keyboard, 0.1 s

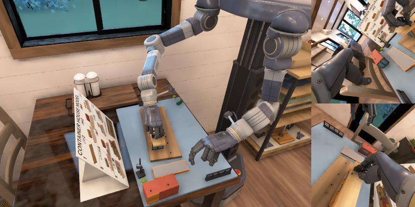R 14 663 644, 4 100 -4, 21 -4 -98, 8, tips 16 34 124, 24 57 125, 6 57 125, -10 43 56, -22 42 51. L 175 610 459, -31 90 -31, 92 37 14, 68, tips 16 -5 125, 24 -88 126, 6 -88 126, -10 -40 66, -22 -39 59. Base. Camera 787, 1 61 80, 100 -1 0

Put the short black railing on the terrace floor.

R> f2 x8
